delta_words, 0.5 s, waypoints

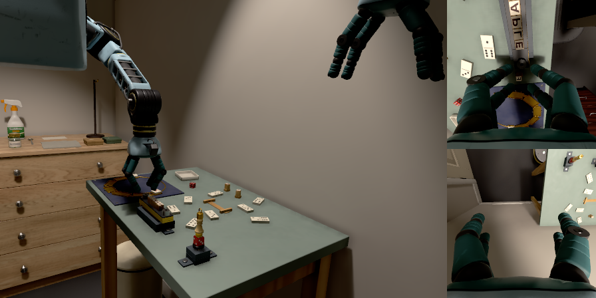R 228 -39 461, 0 100 0, -59 0 81, 112, tips 19 -66 131, 19 66 131, -19 66 131, -19 -66 131. L -198 269 793, 0 100 0, -87 0 -49, 26, tips 18 22 131, 19 -21 131, -19 -19 131, -19 18 131. Base. Camera 343, 1 20 98, 100 -6 0

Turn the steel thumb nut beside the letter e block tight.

R right 0 tipaway 0i500500500 L right 2 up 11 near 2 tipaway 0 open 2t500504500i500495500m500493500r500507500 B500500500
